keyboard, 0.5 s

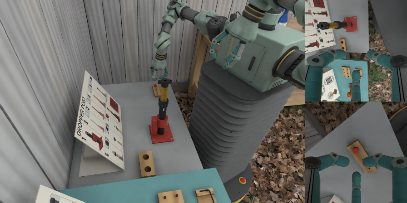R 44 718 1048, -10 99 3, 57 8 -81, 29, tips 0 -23 132, 19 12 133, -19 12 132. L 254 335 613, -29 96 3, 80 23 56, 50, tips 0 33 146, 29 -16 147, -29 -17 146. Base. Camera 799, 2 66 75, 100 -3 0

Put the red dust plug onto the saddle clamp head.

R> a5 f34 w3 k1 l4 x1
